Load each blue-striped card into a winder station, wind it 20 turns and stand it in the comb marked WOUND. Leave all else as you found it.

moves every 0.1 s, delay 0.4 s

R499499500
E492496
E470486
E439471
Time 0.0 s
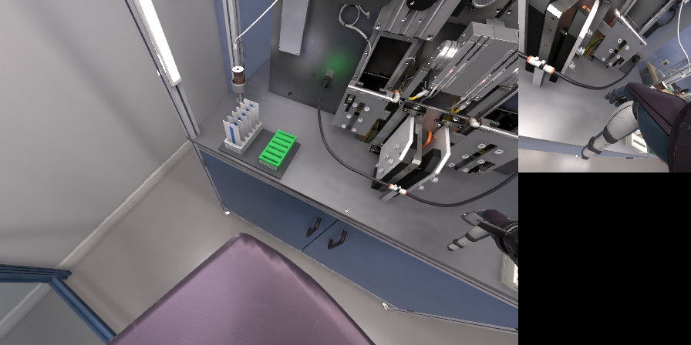C559 R614609273500600500576500565081t513490603i518589604m503590605r489590602l476588586e606549191 E549558

E406456
E378443
E360434
E353430
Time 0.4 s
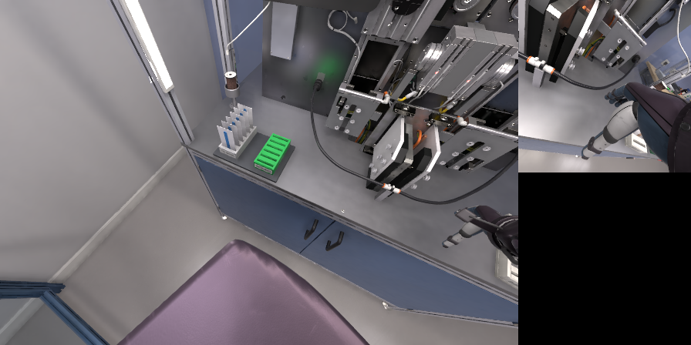C556 R609610284500600500568500573081t513490603i518589604m503590605r489590602l476588586e609550202 E543555

E358433
E374440
E400453
E435469
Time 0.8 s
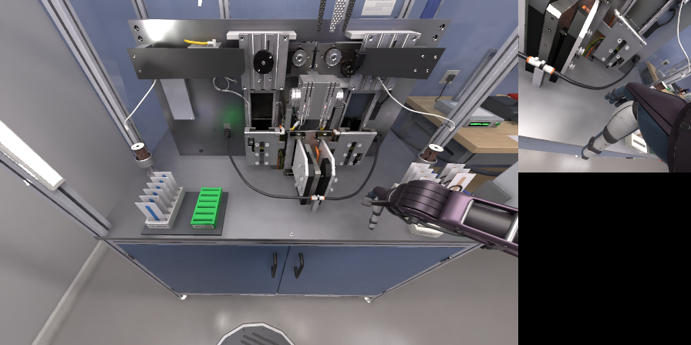C540 R562616332500600500518500598081t513490603i518589604m503590605r489590602l476588586e606556263 E510540

hold
R499500499
hold
hold
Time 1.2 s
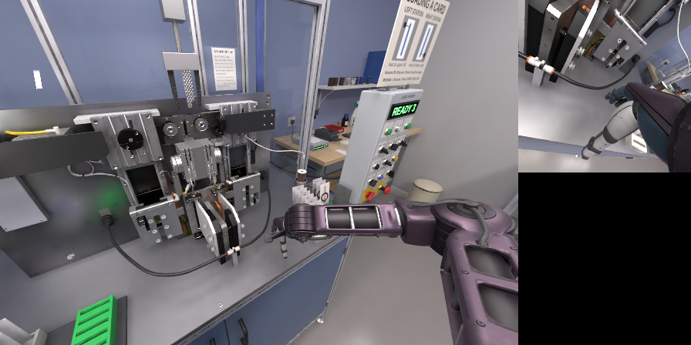C527 R506621348500600500470500595081t513490603i518589604m503590605r489590602l476588586e577561307 E483527

hold
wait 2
B498497500
B495488500
B490476501
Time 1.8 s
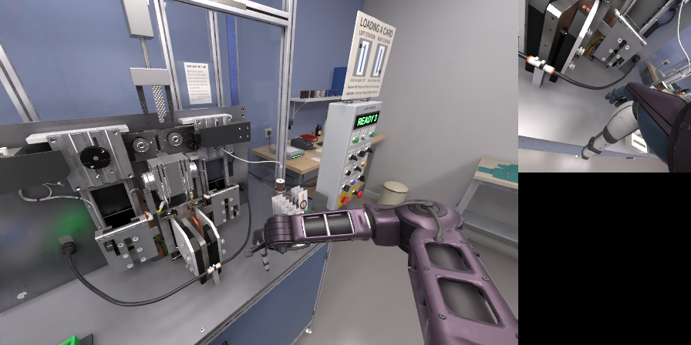C526 R500622348500600500466500594081t513490603i518589604m503590605r489590602l476588586e573562311 E480526

B485464501
B480455501
B478451501
B477449501
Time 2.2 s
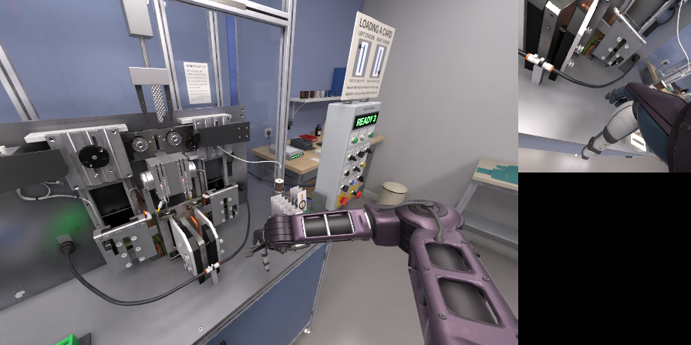C526 R501622348500600500466500594081t513490603i518589604m503590605r489590602l476588586e575562311 E480526

B477449501
B479451501
B482457501
B485465501
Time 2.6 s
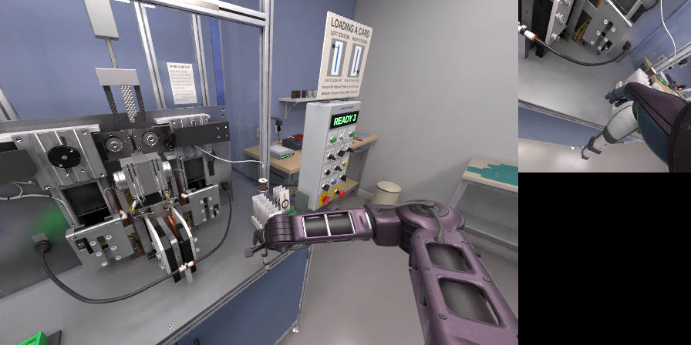C526 R500622348500600500466500594081t513490603i518589604m503590605r489590602l476588586e573562311 E480526

B489476500
B495489500
hold
hold
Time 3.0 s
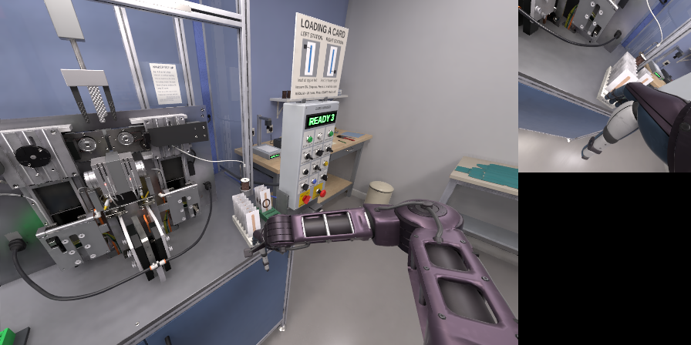C526 R500622348500600500466500594081t513490603i518589604m503590605r489590602l476588586e570562311 E480526

hold
hold
hold
hold
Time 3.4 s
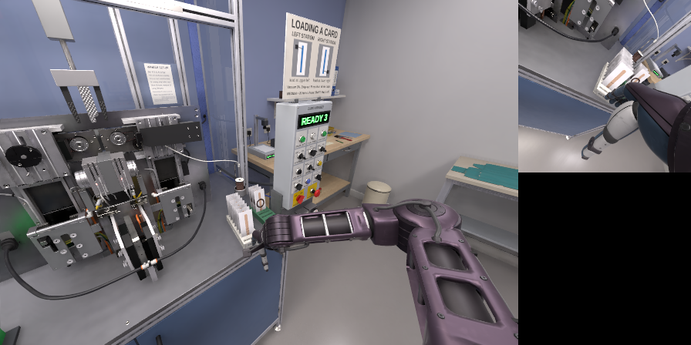C526 R500622348500600500466500594081t513490603i518589604m503590605r489590602l476588586e573562311 E480526

hold
hold
R499499498499500501500
R496499495497501503500
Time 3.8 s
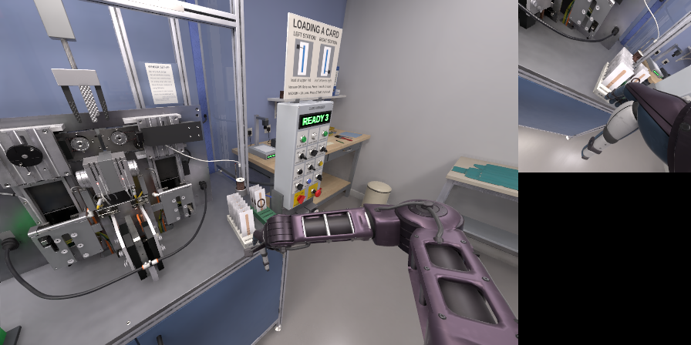C526 R500622348500600500466500594081t513490603i518589604m503590605r489590602l476588586e573562311 E480526

R491498490494502507500
R485497483490504512500e501498499
R480493477485505517500e502497498
R475488471480507521500e505497497
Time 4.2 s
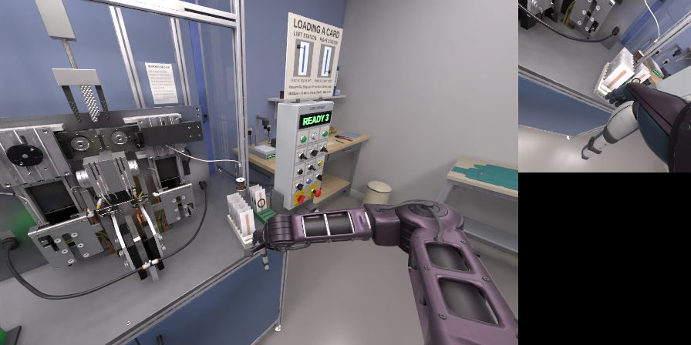C526 R500622348498600498466501594081t513490603i518589604m503590605r489590602l476588586e573562311 E480526

R471482467475509524500e505498497
R467474463470512528500e504497497
R464465461465514531500e507496496
R464455462461516533500e506498496
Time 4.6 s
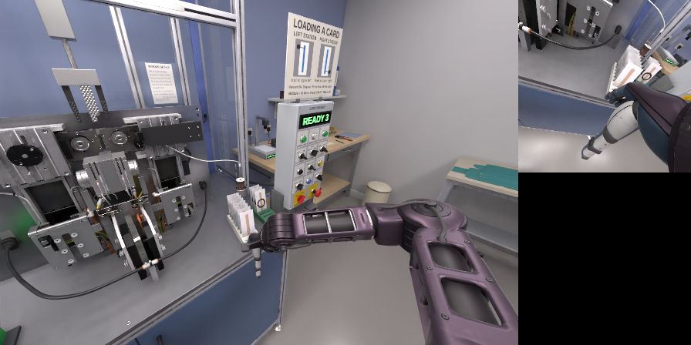C526 R493620340481597483470511595081t513490603i518589604m503590605r489590602l476588586e574561311 E480526

R466444465456518534500e508496495
R470437471452519534500e508498495
R475429478448521534500e509497494
R482426488445521533500e509498494
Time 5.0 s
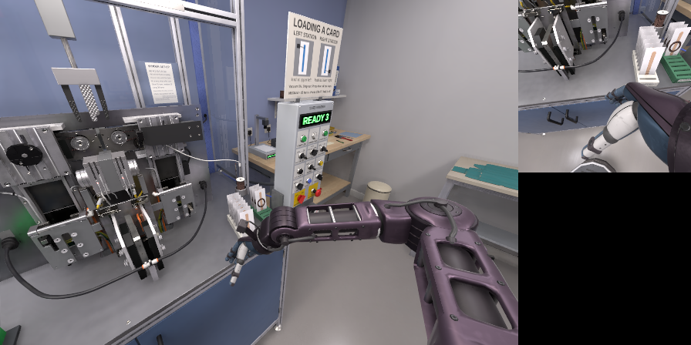C526 R477605323437560451477545586081t513490603i518589604m503590605r489590602l476588586e576560309 E480526

R489428498443521531500e509497494
R496431508440520530500e509498494
R503440516440520528500
R509450522440519525500
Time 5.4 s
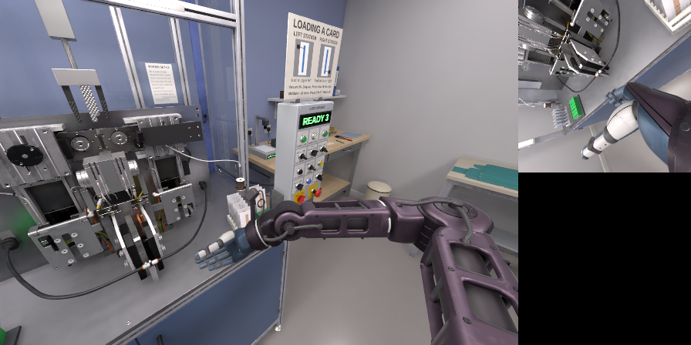C526 R466576315411490456467581549081t513490603i518589604m503590605r489590602l476588586e578558307 E480526

R513461525442518523500
R515473526444517522500
R516485524448515519500
R517495522451514517500
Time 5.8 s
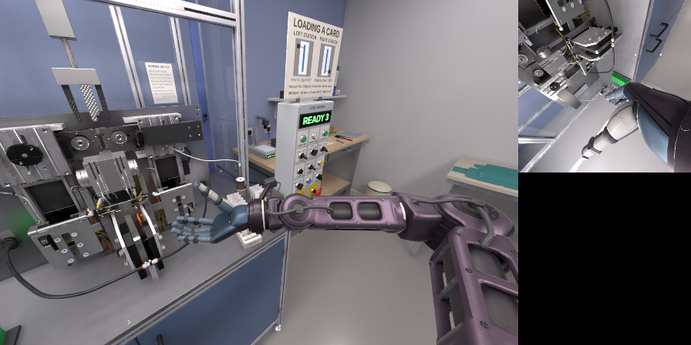C526 R467550322420441512440580492081t513490603i518589604m503590605r489590602l476588586e581556305 E480526

R516502518456513514500e506502496
R515507513461512511500
R513510509467510509500
R510509505473509507500
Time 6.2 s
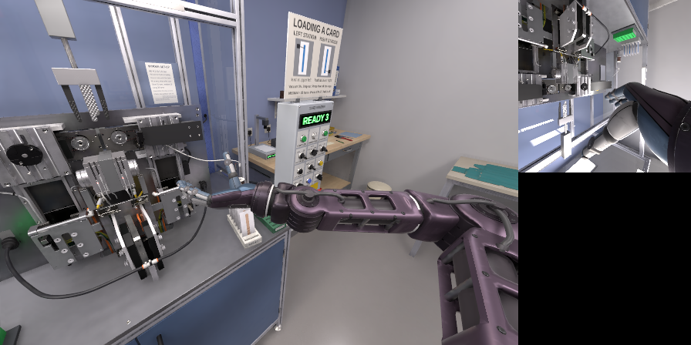C526 R474543333441450564420546462081t513490603i518589604m503590605r489590602l476588586e583555304 E480526

R507508503479507506500
R505507501485505504500
R503505500491503502500
hold
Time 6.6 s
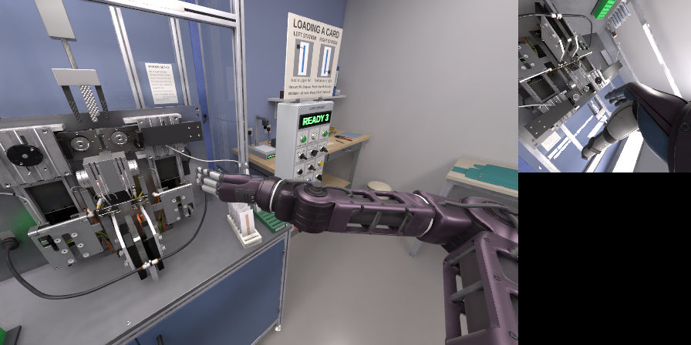C526 R481548340461487591408509462081t513490603i518589604m503590605r489590602l476588586e585555302 E480526

R500500499499500500500
R499500499
hold
hold
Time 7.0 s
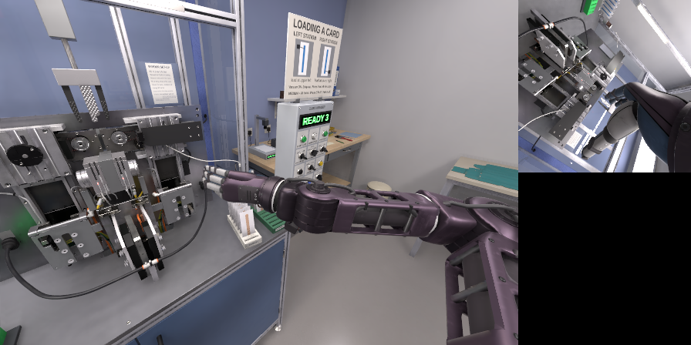C526 R483550340466500594406500466081t513490603i518589604m503590605r489590602l476588586e585555302 E480526

hold
hold
R498499498
hold
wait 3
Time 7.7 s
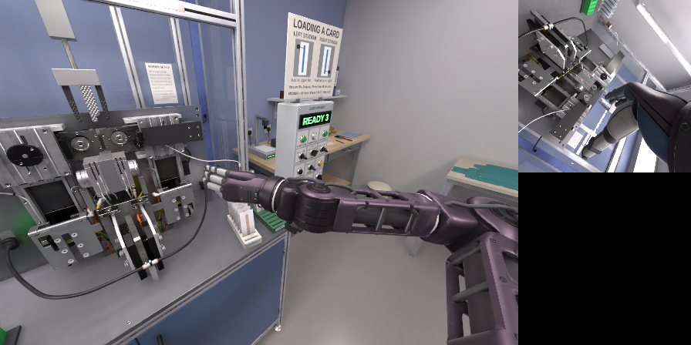C526 R483550340465500594406500465081t513490603i518589604m503590605r489590602l476588586e585555302 E480526

R499504499e500505500
R499511499e500512500
R499519499e500519500
R499523500e500521499
R499523499e501522499
R499523499e501523499
